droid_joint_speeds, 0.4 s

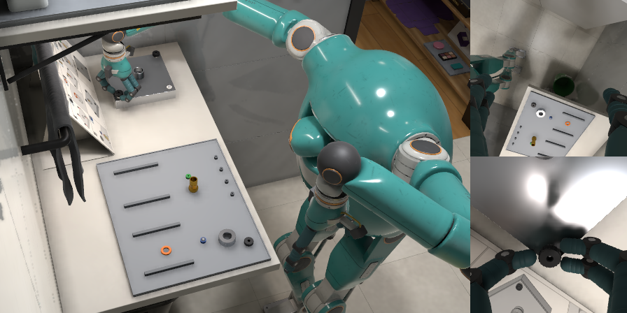R joints 58 83 -49 77 -89 84 59, 475 -518 37, -1 0 -100, -63 77 0, 24, tips 0 -21 129, 12 20 130, -12 20 130. L joints 112 96 -64 115 -58 110 66, 339 320 320, -1 0 -100, 96 26 -1, 126, tips 0 75 145, 12 -74 147, -12 -74 147. Torso joints 467. Base. Camera 849 885 1350, -33 -59 -74, -90 42 6

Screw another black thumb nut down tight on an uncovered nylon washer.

[-0.01, 0.00, 0.02, 0.02, -0.02, -0.01, -2.16, 0.81, 0.000, 0.000, 0.000, 0.000, 0.000, 0.000, 0.000, 0.000, 0.000, 0.00, 0.00, 0.00, 0.00, 0.00, 0.00, 0.00, 0.00, 0.000, 0.000, 0.000, 0.000, 0.000, 0.000, 0.000, 0.000, 0.000, 0.000, 0.000, 0.000, 0.000]
